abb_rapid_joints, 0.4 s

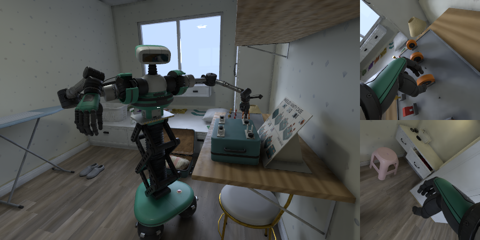R joints 133 98 -107 115 -114 87 -131, 423 -490 1116, 1 1 -100, 82 -57 0, 42, tips 15 18 125, 21 75 125, 4 76 125, -12 76 122, -28 78 109. L joints 108 81 -120 82 64 -95 125, 383 627 926, 0 0 -100, 51 -86 0, 30, tips 15 -24 125, 23 -70 125, 6 -70 125, -10 -40 66, -21 -39 60. Torso joints 287. Base. Camera 1103 -626 1336, -75 59 -30, 63 78 -4
T_ROB_R: MoveAbsJ [133.0,98.3,-107.4,115.4,-114.4,86.7,-130.9], vmax, fine, tool0;
T_ROB_R: g_MoveTo 42.0;
T_ROB_R: Set_thumb [15.0,18.3,124.5];
T_ROB_R: Set_index [21.0,74.8,124.8];
T_ROB_R: Set_middle [4.1,75.8,125.0];
T_ROB_R: Set_ring [-12.4,76.3,121.8];
T_ROB_R: Set_little [-27.6,77.8,109.1];
T_ROB_L: MoveAbsJ [107.9,80.6,-119.6,82.4,63.7,-94.8,124.7], vmax, fine, tool0;
T_ROB_L: g_MoveTo 30.5;
T_ROB_L: Set_thumb [14.5,-24.3,124.5];
T_ROB_L: Set_index [23.3,-69.9,125.5];
T_ROB_L: Set_middle [5.9,-69.6,125.0];
T_ROB_L: Set_ring [-9.8,-40.3,65.9];
T_ROB_L: Set_little [-21.1,-39.1,59.6];
Set_torso [287.2];
Set_base [0.0,0.0,0.0];

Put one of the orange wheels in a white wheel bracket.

T_ROB_R: g_MoveTo 42.1;
T_ROB_R: Set_thumb [15.0,18.7,123.8];
T_ROB_R: Set_index [21.0,75.0,124.8];
T_ROB_R: Set_middle [4.1,75.9,125.0];
T_ROB_R: Set_ring [-12.5,76.5,121.7];
T_ROB_R: Set_little [-27.5,77.6,109.1];
T_ROB_L: MoveAbsJ [107.7,80.5,-119.6,82.3,63.8,-94.5,124.8], vmax, fine, tool0;
T_ROB_L: g_MoveTo 20.8;
T_ROB_L: Set_thumb [14.5,-30.3,124.5];
T_ROB_L: Set_index [23.3,-64.9,125.5];
T_ROB_L: Set_middle [5.9,-65.6,125.0];
T_ROB_L: Set_ring [-9.8,-40.3,66.7];
T_ROB_L: Set_little [-20.8,-39.1,59.7];
